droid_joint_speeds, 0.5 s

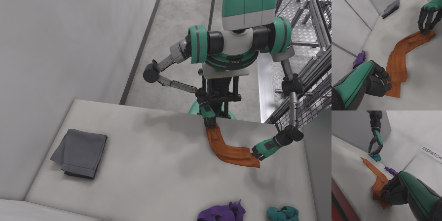R joints 14 64 -76 132 -54 -59 101, 338 -119 867, 55 14 -82, 80 18 57, 0, tips 16 41 125, 23 53 127, 2 48 125, -13 47 122, -27 48 110. L joints 44 24 -35 81 65 -78 -42, 533 80 919, -1 0 -100, -31 95 1, 3, tips 15 -38 124, 21 -56 125, 4 -56 125, -13 -57 122, -28 -59 109. Torso joints 322. Base. Camera 818 -356 1950, -49 -4 -87, 5 100 -8

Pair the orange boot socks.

[-0.01, 0.00, 0.01, 0.02, -0.01, -0.03, 0.00, 0.69, -0.012, -0.126, 0.048, 0.006, 0.094, 0.027, -0.001, 0.076, 0.016, 0.000, 0.058, 0.000, -0.002, 0.052, 0.000, 0.00, 0.00, 0.00, 0.00, 0.00, 0.00, 0.00, 0.97, 0.000, 0.000, 0.000, 0.000, 0.000, 0.000, 0.000, 0.000, 0.000, 0.000, 0.000, 0.000, 0.000, 0.000, 0.000, 0.000, 0.000, 0.000, 0.000]
